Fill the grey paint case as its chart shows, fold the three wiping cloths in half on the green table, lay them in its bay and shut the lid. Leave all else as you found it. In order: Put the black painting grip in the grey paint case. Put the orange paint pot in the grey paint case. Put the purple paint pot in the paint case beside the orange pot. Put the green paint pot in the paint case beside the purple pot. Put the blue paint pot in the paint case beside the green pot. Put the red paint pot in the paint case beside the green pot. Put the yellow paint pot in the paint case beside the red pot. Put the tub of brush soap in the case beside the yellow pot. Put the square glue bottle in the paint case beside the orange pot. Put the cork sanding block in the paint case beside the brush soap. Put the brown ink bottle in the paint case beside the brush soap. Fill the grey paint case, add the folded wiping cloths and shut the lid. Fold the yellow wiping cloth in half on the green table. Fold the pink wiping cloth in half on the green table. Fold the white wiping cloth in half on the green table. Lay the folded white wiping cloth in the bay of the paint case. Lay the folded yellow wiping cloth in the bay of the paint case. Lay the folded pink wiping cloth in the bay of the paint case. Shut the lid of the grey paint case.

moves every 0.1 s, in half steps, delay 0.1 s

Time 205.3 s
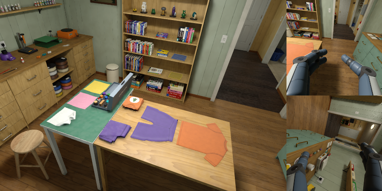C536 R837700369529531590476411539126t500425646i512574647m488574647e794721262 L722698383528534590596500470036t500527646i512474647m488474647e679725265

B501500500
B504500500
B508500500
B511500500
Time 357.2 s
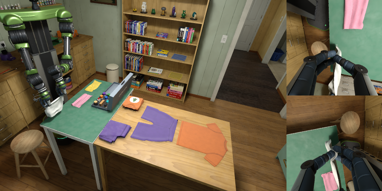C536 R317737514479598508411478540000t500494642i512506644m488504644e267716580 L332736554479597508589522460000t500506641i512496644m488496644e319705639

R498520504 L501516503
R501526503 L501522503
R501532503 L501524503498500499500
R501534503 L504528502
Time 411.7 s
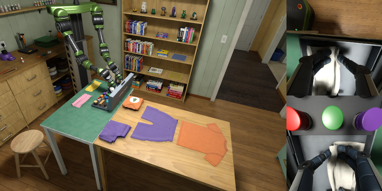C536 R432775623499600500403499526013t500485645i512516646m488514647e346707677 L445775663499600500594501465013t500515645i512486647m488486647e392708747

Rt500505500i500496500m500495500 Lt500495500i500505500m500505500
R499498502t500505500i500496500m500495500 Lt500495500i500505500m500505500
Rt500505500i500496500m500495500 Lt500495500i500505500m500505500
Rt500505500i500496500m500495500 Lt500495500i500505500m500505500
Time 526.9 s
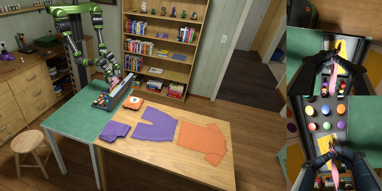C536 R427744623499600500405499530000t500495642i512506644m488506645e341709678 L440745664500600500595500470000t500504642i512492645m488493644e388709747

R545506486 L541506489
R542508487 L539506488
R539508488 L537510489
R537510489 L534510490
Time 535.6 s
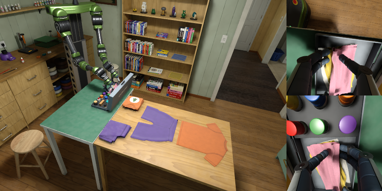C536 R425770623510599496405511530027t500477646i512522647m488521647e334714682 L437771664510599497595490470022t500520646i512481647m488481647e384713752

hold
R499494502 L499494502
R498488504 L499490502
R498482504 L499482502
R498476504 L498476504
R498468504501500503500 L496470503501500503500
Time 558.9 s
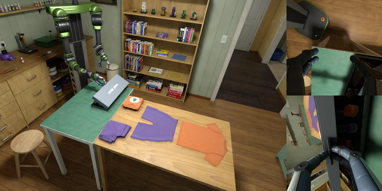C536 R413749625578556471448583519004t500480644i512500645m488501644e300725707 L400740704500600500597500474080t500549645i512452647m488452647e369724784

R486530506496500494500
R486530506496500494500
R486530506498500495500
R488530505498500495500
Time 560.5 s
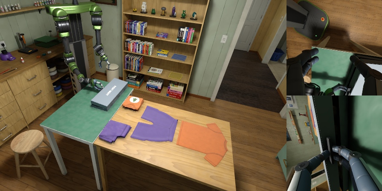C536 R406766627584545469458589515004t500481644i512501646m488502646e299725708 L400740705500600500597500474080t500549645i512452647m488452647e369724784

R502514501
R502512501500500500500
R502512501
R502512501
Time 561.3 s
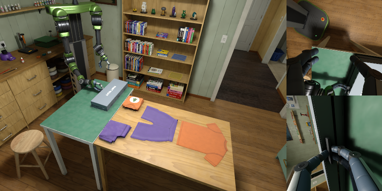C536 R405769627585543469460590514004t500479644i512500645m488500645e300725707 L400740705500600500597500474080t500549645i512452647m488452647e369724784

R504510500501500503500
hold
hold
hold
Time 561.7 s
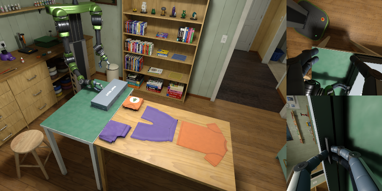C536 R405769628585542469460591514004t500478644i512499645m488499644e300725707 L399740705500600500596500474080t500549645i512452647m488452647e369724784

R504506500t500503500i500497499m500499499 L501500498t500495500i500505500m500505500
R504504500t500501500i500501500m500501500 L502500496
R504502500t500499500i500502500m500502500 L503500495t500495500i500505500m500505500
R504500500t500497500i500503500m500503500 L504500493t500495500i500505500m500505500
Rt500496500i500504500m500504500 L506498492t500495500i500505500m500505500
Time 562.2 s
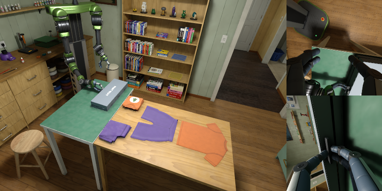C536 R405769628585543469460590515005t500477644i512500645m488500644e300725707 L400740704500600500597500474072t500545645i512456647m488456647e369724784

R504498500t500490501i500513501m500513501 L508498488t500495500i500505500m500505500
Rt500484502i500523501m500523502 L507498486t500495500i500505500m500505500
R502496501t500481502i500521501m500521502 L508500484t500495500i500505500m500505500
Rt500481502i500515501 L508500484t500495500i500505500m500505500
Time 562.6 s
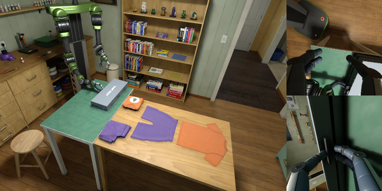C536 R404769628584544469459590515022t500473644i512512646m488513645e299725707 L401740702500600500597500474060t500539645i512462647m488462647e370724782

R504494500t500481501 L511500483t500495500i500505500m500505500
R504494500t500484501 L511500481t500495500i500505500m500505500
R502494501t500487501m500501500 L513500478t500495500i500505500m500505500
R496494503m500501500 L512502475t500495500i500505500m500505500
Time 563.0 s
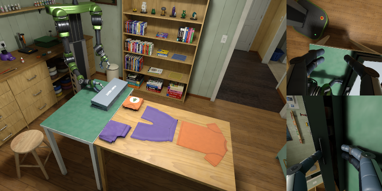C536 R404769628585543469459590515050t500459645i512526647m488526647e299725708 L402740700500600500597500474048t500533646i512468647m488468647e370724779

R488492505t500493501 L513500473t500495500i500505500m500505500
R483490507t500496501 L514502471t500495500i500505500m500505500
R477488511t500500501 L514500471t500495500i500505500m500505500
R472488511t500509500 L515502469t500495500i500505500m500506500
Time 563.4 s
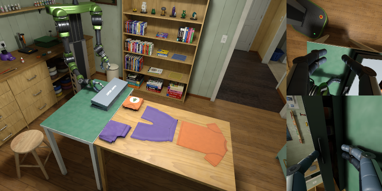C536 R403768628584543469459590515058t500452646i512527647m488527647e298725709 L404740696500600500597500474038t500528646i512473647m488473647e371723776

R470488512t500513499 L516500468t500495500i500505500m500505500
R471486508501500503500t500513499 L518504464t500495500i500505500m500506500
R472484507t500510500 L519504460t500495500i500505500m500506500
R474482503502500505500t500508500 L521508457500502500500t500495500i500505500m500506500
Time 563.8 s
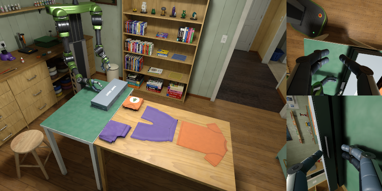C536 R399766630584544469459590515049t500461646i512527647m488527647e295725713 L406741691500600500597500474025t500521646i512479647m488479647e373722771

R476480499501500507500t500506500 L523510453t500495500i500505500m500506500
R477478498503500508500 L525512450t500495500i500506500m500506500
R475476497504500511500 L525512448498502499500t500495500i500506500m500506500
R476474495504500511500 L525514448t500495500i500506500m500506500
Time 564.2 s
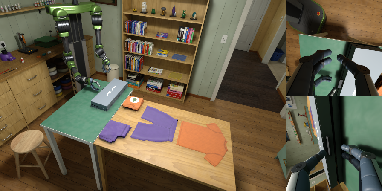C536 R395764630583547469456588516039t500471646i512527647m488527647e293724716 L410742683500600501596500473011t500515646i512486647m488487647e374720765

R476474495504500511500 L526512446t500495500i500506500m500506500
R476476495504500511500 L525514448498502499500t500495500i500506500m500505500
R476476495505500509500 L525512448t500499499i500501499m500502499
R476476495504500511500 L525512448t500492496i500507497m500507497
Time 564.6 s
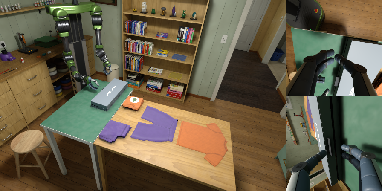C536 R391761629580552470451585518038t500472646i512527647m488527647e292724718 L414744675500600500596500472000t500509646i512492647m488493647e377717758

R476476495502500510500 L525512448500502500500t500483491i500514493m500514493
R478476496502500510500 L525514448t500475485i500520489m500521489
R478476496504500511500 L525514448499502502500t500482490i500515493m500516492
R476476495504500511500 L525516450t500489495i500509496m500510495
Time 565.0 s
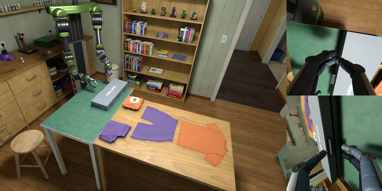C536 R388758628577557472447582519038t500472646i512527647m488527647e292724720 L417747667500600500596500471000t500503643i512498645m488498645e379713751

R475474497504500511500 L520516454498502499500t500497499i500503499m500504498
R475476497504500511500 L517518457498502499500t500503501i500498500m500499500
R475476497504500511500 L512520461t500503501i500498501m500499501
R477476498504500511500 L509522464498502499500m500499500
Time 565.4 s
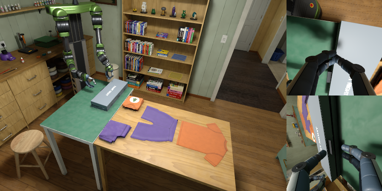C536 R384754627574561473442579521038t500472646i512527647m488527647e292724721 L421749659500600500596501471000t500503643i512497645m488498645e381710745

R477476498504500511500 L507524468
R477476498504500511500 L505524471500502500500
R477476498504500511500 L505524471500502500500
R479480498504500511500 L503520475
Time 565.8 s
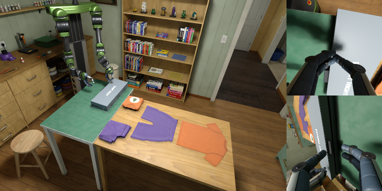C536 R380751626570566474438575522038t500472646i512527647m488527647e292724722 L423753653500600500595500470000t500505644i512496646m488497646e382706741

R483482498 L503518479
R489488499502500505500 L502510487
hold
Li500501500
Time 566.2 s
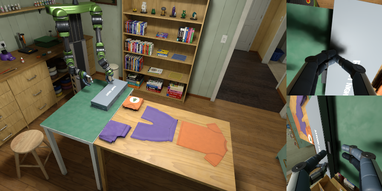C536 R377748625567570475434571524038t500472646i512527647m488527647e292724722 L423757649500600501595500469000t500505644i512496646m488497646e383704737

hold
hold
L500500500t500501500
L501502498
L504504497
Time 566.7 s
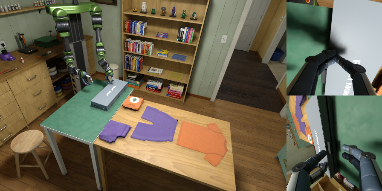C536 R377748625566571476433571524038t500472646i512527647m488527647e293724722 L423757648500600500595500469000t500505644i512496646m488497646e383703737

L504506497
L503506499
L503506499
L502506501
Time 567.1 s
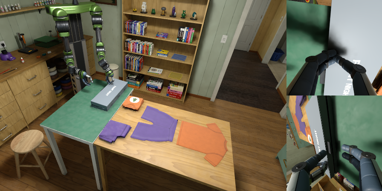C536 R377748625566571476433571524038t500472646i512527647m488527647e293724722 L424758647500600500595500469000t500505643i512496646m488497646e384703736

hold
L501506503
L501508503
hold
L501510503
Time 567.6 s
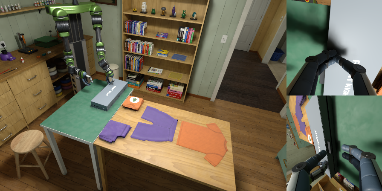C536 R377748625566571476434571524038t500472646i512527647m488527647e293724722 L424758647500600500595500469000t500505643i512497646m488497646e384702736

hold
L499512502
hold
L501512503
L501512503
L501514503
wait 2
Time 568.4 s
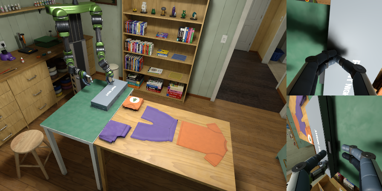C536 R377748625566571476434571524038t500472646i512527647m488527647e293724722 L424759647500600500595500469000t500505643i512497645m488497645e384702736

hold
R499498502
hold
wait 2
L500510504
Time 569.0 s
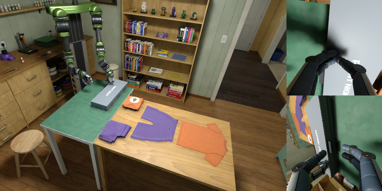C536 R377748625566571476433571524038t500472646i512527647m488527647e293724722 L424759647500600500595500469000t500505643i512497645m488497645e384702735

L500512504
hold
L500514504
L500514504
L500514504
L500514504t500491495i500507497m500507497
L500514504t500481488i500515492m500516492
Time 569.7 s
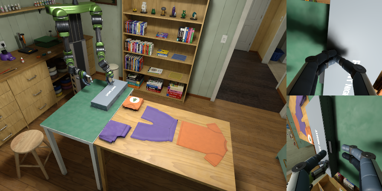C536 R376748625566571476434571524038t500472646i512527647m488527647e293724722 L424760647500600500595500469000t500505643i512497645m488497645e384702736

L501514503t500476484i500519489m500520489
Lt500478486i500518490
Lt500480488i500517491
hold
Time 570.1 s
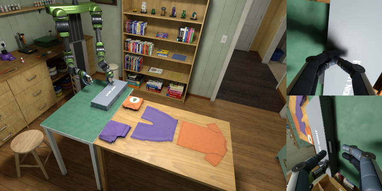C536 R376748625566571476434571524038t500472646i512527647m488527647e293724722 L424760647500600500595500469000t500500640i512500643m488501643e384702735

hold
L502508505t500481488
L502506505t500486492i500512494m500513494
L502502505t500491495i500508497m500508497
L500498504t500497498i500503499m500503499
L499496506t500503501i500498501m500499501
L497490505t500505502i500496502m500497502
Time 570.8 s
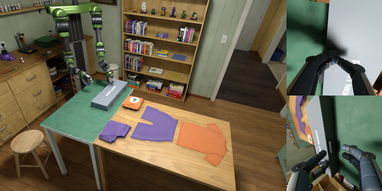C536 R377748625566571476433571524038t500472646i512527647m488527647e293724722 L424760647500600500595500469000t500501641i512499644m488500644e384702736

L496486507m500497502
L497480505i500497501m500497501
L497478505t500503501
L497476505
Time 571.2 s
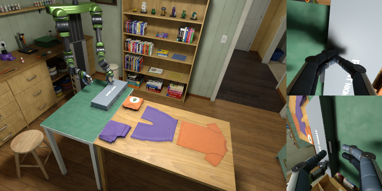C536 R377748625566571476433571524038t500472646i512527647m488527647e293724722 L424758647500600500595500469000t500504642i512496646m488498646e384703736

L496478507t500503501
L495480506
hold
Li500501500
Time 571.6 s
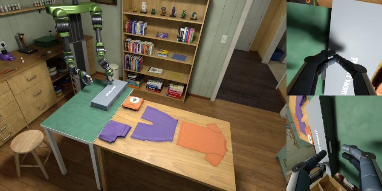C536 R377748625566571476433571524038t500472646i512527647m488527647e293724722 L423755648500600500595500469000t500506643i512495646m488496646e383703737

Lt500491495i500509496m500507496
Lt500481488i500517491m500515491
L501498503t500479486i500518490m500517490
Lt500487492i500511494m500511494
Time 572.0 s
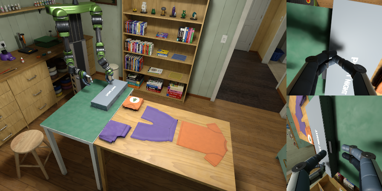C536 R377748625566571476433571524038t500472646i512527647m488527647e293724722 L423755648500600500595500469000t500503641i512498644m488498644e383703737

Lt500495498i500505498m500505498
Lt500501501i500500501m500500501
Rt500492500i500509500m500508500 L498494504t500507504i500494503m500494504
R498494504t500484500i500517500m500517500 L495488506t500534510i500469508m500470508
R498490504t500477500i500523500m500524500 L491480509t500556509i500443507m500442507
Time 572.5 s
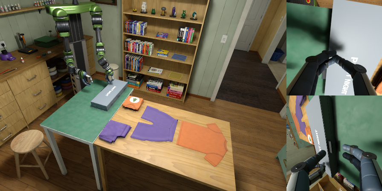C536 R377748625566571476433571524046t500468646i512531647m488531647e293724722 L423754648500600500595500469000t500506643i512495647m488495647e383703737

R496488505t500474500i500526500m500526500 L487474514t500562500i500439500m500442501
R496486505t500477500i500527500m500527500 L486468515i500456494m500456494
R493486505t500477500i500521500m500520500 L484466519t500523494i500478493m500477493
R494484504i500514499m500514499 L483466521t500509497
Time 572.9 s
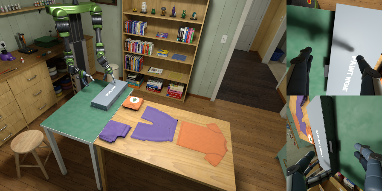C536 R376746625566571476433571524109t500437646i512563648m488563648e292724722 L422751649500600500595500469123t500571647i512430650m488431650e383704738

R494484504t500492499i500507499m500507499 L481468522t500503499
R494482504501500503500 L479470525m500499499
R494484504502500505500 L477474529m500500499
R492484503 L477478533
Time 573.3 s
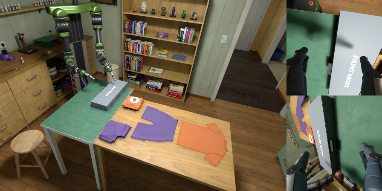C536 R375744626566571476433570524126t500425646i512574647m488574646e292724723 L419746652500600500595500469126t500576645i512426647m488425648e381706740

R492484503502500505500 L476482535t500499500
R492484503502500505500 L476482535m500500499
R492484503503502508500 L475484537i500501500
R495484502 L475484537
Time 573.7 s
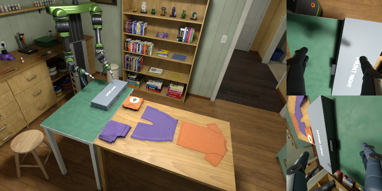C536 R374742626564573477431568525126t500425646i512574646m488574646e293724722 L416744657500600500595500469126t500575645i512425647m488426647e379709744

R494484504503500508500 L475486537
R494486504 L475486537
R492486503501500507500 L475484537
R492484503501500507500 L475484537
